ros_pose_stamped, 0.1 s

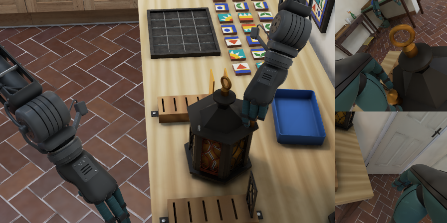R 265 -260 1005, 1 0 -100, 98 17 1, 96, tips 15 -12 123, 21 106 124, 4 106 125, -13 107 122. L 279 167 995, 1 -1 -100, -27 96 -1, 22, tips 15 -21 124, 15 -73 125, 7 -44 74, -10 -40 66. Base. Camera 733 -499 1752, -55 47 -69, 65 76 0
right_pose: {position: {x: 0.2649, y: -0.2596, z: 1.0053}, orientation: {x: 0.643, y: 0.766, z: 0.004, w: 0.002}}
right_gripper: {position: 0.0960}
right_thumb: {thumb_x: 0.0149, thumb_y: -0.0120, thumb_z: 0.1231}
right_index: {index_x: 0.0211, index_y: 0.1057, index_z: 0.1242}
right_middle: {middle_x: 0.0039, middle_y: 0.1063, middle_z: 0.1253}
right_ring: {ring_x: -0.0126, ring_y: 0.1067, ring_z: 0.1216}
left_pose: {position: {x: 0.2791, y: 0.1665, z: 0.9954}, orientation: {x: -0.138, y: 0.990, z: -0.004, w: 0.003}}
left_gripper: {position: 0.0218}
left_thumb: {thumb_x: 0.0151, thumb_y: -0.0213, thumb_z: 0.1240}
left_index: {index_x: 0.0155, index_y: -0.0726, index_z: 0.1251}
left_middle: {middle_x: 0.0066, middle_y: -0.0435, middle_z: 0.0737}
left_ring: {ring_x: -0.0099, ring_y: -0.0400, ring_z: 0.0662}
base: {forward: 0.0000, left: 0.0000, turn_left: 0.000}

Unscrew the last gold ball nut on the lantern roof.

right_pose: {position: {x: 0.2650, y: -0.2597, z: 1.0053}, orientation: {x: 0.643, y: 0.766, z: 0.004, w: 0.002}}
left_pose: {position: {x: 0.2642, y: 0.1661, z: 0.9954}, orientation: {x: -0.138, y: 0.990, z: -0.004, w: 0.003}}
left_thumb: {thumb_x: 0.0150, thumb_y: -0.0214, thumb_z: 0.1240}
left_index: {index_x: 0.0153, index_y: -0.0730, index_z: 0.1256}
left_middle: {middle_x: 0.0066, middle_y: -0.0443, middle_z: 0.0730}
left_ring: {ring_x: -0.0100, ring_y: -0.0407, ring_z: 0.0658}
